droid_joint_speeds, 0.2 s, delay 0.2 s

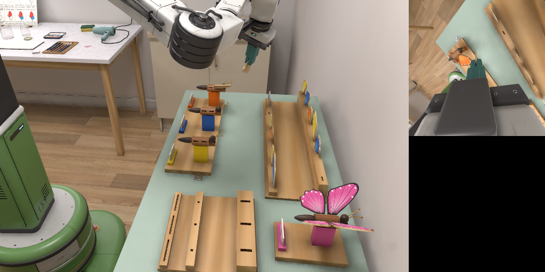R joints 45 67 -92 121 81 -86 20, 752 136 226, -13 29 -95, 80 -54 -27, 2. Torso joints 605. Base. Camera 630 -910 638, -2 83 -56, 100 2 -2

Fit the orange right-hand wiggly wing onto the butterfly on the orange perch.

[0.38, -0.28, -0.09, 0.31, -0.07, 0.12, 0.56, 1.00, 0.000, 0.000, 0.000, 0.00]
